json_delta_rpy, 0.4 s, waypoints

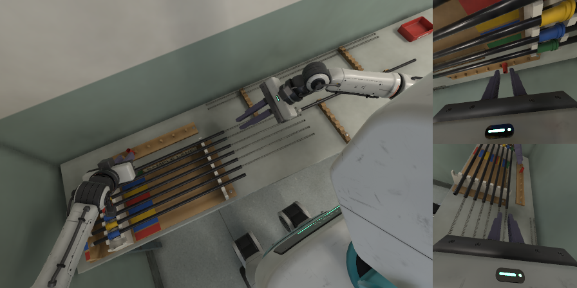R 489 -57 101, 24 72 -66, 97 -12 23, 17. L 600 339 73, 61 -19 -77, 28 96 -1, 28. Base. Camera 201 147 775, 37 -13 -92, -50 -86 -8

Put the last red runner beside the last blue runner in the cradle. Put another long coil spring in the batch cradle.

{"right": {"position": {"x": 49.5, "y": -138.6, "z": -0.8}, "rotation": {"roll": -2.6, "pitch": -11.4, "yaw": -0.2}}, "left": {"position": {"x": -0.1, "y": -0.2, "z": -0.3}}}
